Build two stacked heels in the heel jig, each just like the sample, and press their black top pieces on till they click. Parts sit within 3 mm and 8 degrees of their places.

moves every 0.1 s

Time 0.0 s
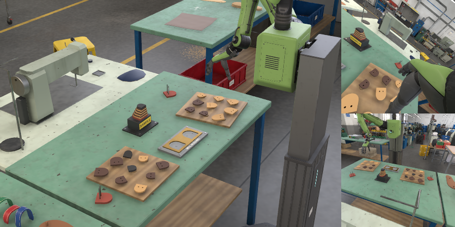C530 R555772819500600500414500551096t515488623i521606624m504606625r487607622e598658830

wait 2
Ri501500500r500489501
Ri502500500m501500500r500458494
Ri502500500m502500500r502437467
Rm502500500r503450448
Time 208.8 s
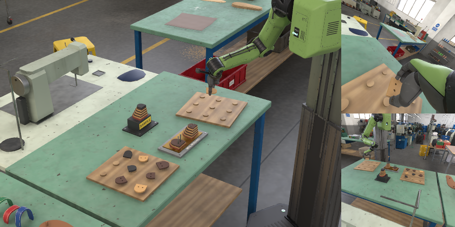C530 R546793821495599510516491598046t516514625i523574625m506575625r490542557e607737828

R498500498t501533491r500501499 B510500545
B512501556
R499499498 B514501565
B515501571
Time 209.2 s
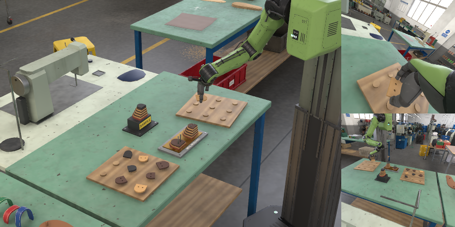C530 R531793800493599509500491600045t515514624i523574625m506576625r490543556e591738816

B516501574
R500500499500499500500 B517501576
B517501574
B515501571
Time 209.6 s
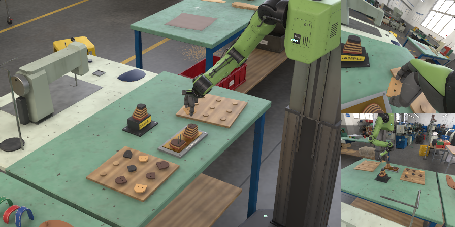C530 R517793766492599507477491597045t515514624i523574625m506576625r490543556e571738796

B514501565
B512501556
B510501545
R501500501 B507500533
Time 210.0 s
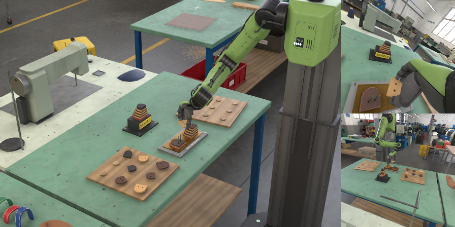C530 R511793739491599506460491591045t515514624i523574625m506576625r490543556e560738778

B505500521
hold
R501500502500501500500
hold
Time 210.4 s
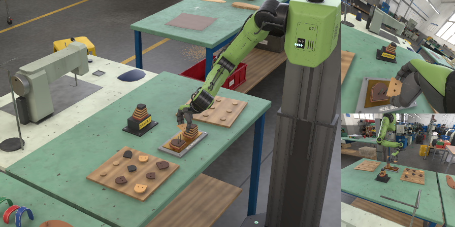C530 R511793734490599505457491590045t515514624i523574625m506576625r490543556e558738774

hold
hold
R499500500500499500500
R494501501500495500500
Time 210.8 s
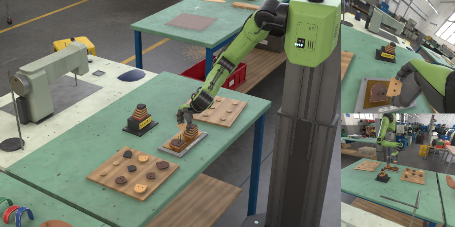C530 R511793734490599505457491590045t515514624i523574625m506576625r490543556e558737775

R487502503499489501500
R478503505499480501500
R471503505499472501500
R471502502500468501500
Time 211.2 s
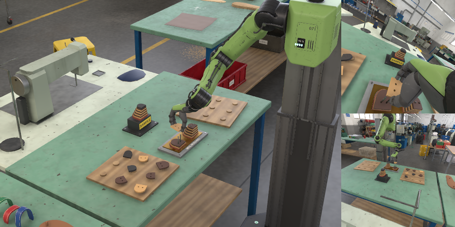C530 R502794736488599502434491575045t515514624i523574625m506576625r490543556e555731781

R475501500501467501500
R480501498502468500500
R485501497502468500500
R491501496502468499500
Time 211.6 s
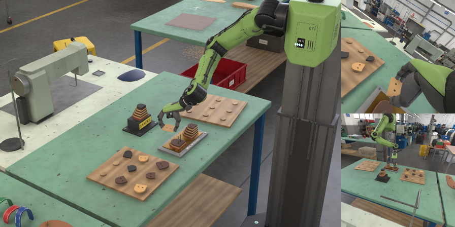C530 R493795735488599498407489535045t515514624i523574625m506576625r490543556e549721790

R495501496503468499500
R500502496503468498500
R504502496503468498500
R508502496503468497500
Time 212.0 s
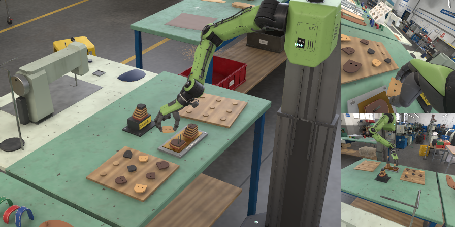C530 R492796733492600498401492487045t515514624i523574625m506576625r490543556e544709795

R511503497503468497500
R515503498503468497500
R518502499502469496500
R520503499501471496500
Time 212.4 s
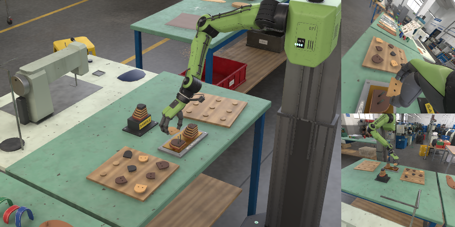C530 R499797732497600500418498443045t515514624i523574625m506576625r490543556e539699797

R518505500500476498500
R511506501499486500500
R505506501
R501504500498500500500
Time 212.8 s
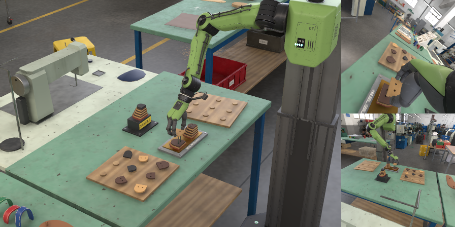C530 R504800732498600499434498425045t515514624i523574625m506576625r490543556e540699798

R500502499499500500500
R500500499
hold
hold
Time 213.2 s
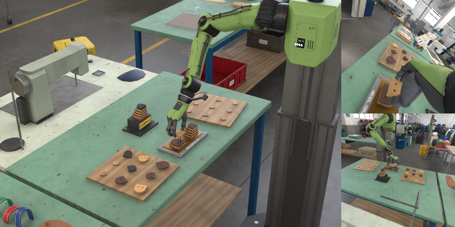C530 R504800732498600498434498425045t515514624i523574625m506576625r490543556e541700798

R501501500500501500500
R501502500
R501502500499501500500
R500502500
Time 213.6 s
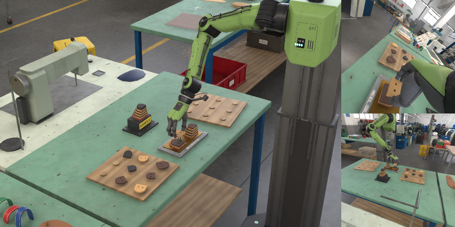C530 R504801732498600498433497426045t515514624i523574625m506576625r490543556e542701799

R500502500500500501500
R500502500500500501500
R500502500
R500502500
